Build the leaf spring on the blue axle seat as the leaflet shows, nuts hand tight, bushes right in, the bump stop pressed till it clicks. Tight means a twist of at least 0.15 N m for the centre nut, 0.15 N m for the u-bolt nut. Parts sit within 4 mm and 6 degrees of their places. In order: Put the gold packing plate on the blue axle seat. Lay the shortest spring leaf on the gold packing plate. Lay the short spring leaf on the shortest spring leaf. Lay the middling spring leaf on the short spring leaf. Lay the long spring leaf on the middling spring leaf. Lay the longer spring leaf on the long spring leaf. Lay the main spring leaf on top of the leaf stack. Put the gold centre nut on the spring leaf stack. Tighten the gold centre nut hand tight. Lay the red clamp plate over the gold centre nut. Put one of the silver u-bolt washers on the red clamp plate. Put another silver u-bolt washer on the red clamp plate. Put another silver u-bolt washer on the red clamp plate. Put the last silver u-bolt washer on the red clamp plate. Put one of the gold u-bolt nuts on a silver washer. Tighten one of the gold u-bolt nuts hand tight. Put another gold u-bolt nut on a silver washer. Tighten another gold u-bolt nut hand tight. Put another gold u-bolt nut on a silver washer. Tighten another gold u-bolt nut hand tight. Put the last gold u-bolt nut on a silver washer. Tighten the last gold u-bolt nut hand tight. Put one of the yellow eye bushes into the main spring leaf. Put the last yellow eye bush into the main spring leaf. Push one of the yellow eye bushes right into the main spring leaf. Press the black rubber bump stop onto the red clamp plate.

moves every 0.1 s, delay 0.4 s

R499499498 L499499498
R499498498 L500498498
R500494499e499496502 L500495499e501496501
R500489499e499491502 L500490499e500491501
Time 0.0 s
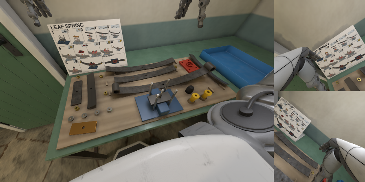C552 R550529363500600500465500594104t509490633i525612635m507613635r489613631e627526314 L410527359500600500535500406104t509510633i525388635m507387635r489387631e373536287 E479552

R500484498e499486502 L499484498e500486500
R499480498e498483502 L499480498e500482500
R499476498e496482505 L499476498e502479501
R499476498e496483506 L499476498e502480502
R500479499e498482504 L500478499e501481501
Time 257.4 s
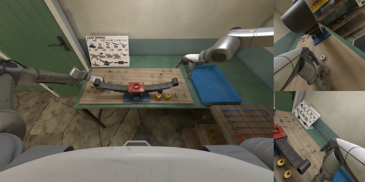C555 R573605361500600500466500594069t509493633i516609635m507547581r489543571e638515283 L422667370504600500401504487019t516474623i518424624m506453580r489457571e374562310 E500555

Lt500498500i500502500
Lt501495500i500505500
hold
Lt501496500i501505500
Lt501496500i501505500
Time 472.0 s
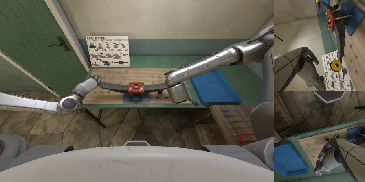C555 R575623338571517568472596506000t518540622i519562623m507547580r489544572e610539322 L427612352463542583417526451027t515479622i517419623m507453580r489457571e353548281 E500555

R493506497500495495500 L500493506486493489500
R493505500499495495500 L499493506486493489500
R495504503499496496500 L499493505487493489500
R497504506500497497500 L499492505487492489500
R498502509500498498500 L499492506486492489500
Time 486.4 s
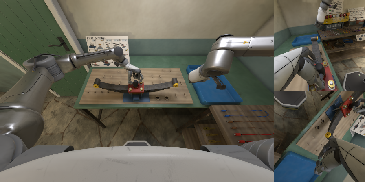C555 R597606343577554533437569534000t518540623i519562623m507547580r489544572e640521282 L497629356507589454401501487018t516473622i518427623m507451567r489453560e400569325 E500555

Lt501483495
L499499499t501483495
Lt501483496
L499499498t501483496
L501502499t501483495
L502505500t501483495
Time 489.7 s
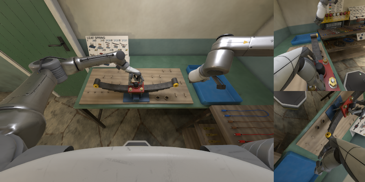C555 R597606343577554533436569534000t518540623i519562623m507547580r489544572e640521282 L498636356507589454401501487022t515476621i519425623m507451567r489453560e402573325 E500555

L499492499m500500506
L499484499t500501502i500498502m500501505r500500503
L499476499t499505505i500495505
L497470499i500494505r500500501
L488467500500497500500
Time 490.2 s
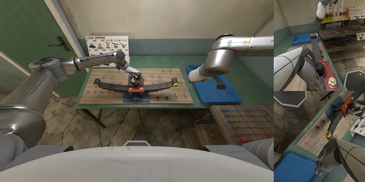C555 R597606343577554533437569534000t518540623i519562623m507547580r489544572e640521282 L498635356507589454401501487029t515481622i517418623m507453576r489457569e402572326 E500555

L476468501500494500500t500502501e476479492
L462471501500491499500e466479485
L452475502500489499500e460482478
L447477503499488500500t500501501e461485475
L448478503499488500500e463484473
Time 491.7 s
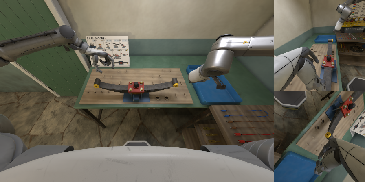C555 R597606343577554533437570534000t518540623i519562623m507547580r489544572e640521283 L449600361526589462415501447038t513487628i517412629m507453580r489457571e363546298 E500555

hold
hold
hold
hold
hold
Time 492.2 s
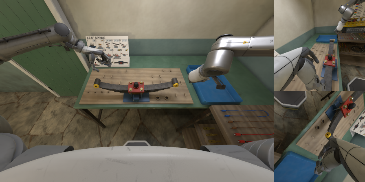C555 R597606343577554533437570534000t518540623i519562623m507547580r489544572e640521282 L447599361526589462416501446038t513487628i517412629m507453580r489457571e362545297 E500555

L501500499
hold
hold
hold
hold
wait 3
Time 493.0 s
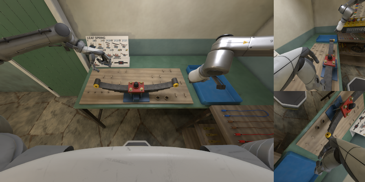C555 R597606343577554533437570534000t518540623i519562623m507547580r489544572e640521282 L447599361525589462416501446038t513487628i517412629m507453580r489457571e362545297 E500555

hold
hold
hold
hold
hold
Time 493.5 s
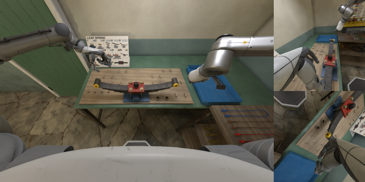C555 R597606343577554533437570534000t518540623i519562623m507547580r489544572e640521282 L447599361525589462416501446038t513487628i517412629m507453580r489457571e362545297 E500555

done
